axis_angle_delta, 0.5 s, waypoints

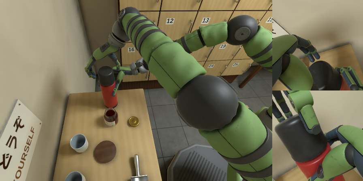R 801 176 150, 0 85 -53, 98 10 15, 69, tips 16 -1 148, 23 82 144, 6 84 144. L 808 165 258, 1 -1 -100, -49 -87 1, 97, tips 15 15 143, 23 -97 144, 6 -97 143. Camera 434 467 720, 35 -51 -78, -79 -61 5

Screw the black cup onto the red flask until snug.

right position: 0.1 -0.1 -0.1; rotation: 0.65 0.72 -0.23 0.1; gripper: 5.3; thumb: -0.1 2.7 0.2; index: -0.3 -2.5 -0.5; middle: 0.0 -1.6 -0.4
left position: 0.1 -0.2 -0.1; rotation: 0.02 0.02 1.00 21.5; gripper: 9.7; thumb: 0.0 0.0 0.0; index: 0.0 0.0 0.0; middle: 0.0 0.0 0.0
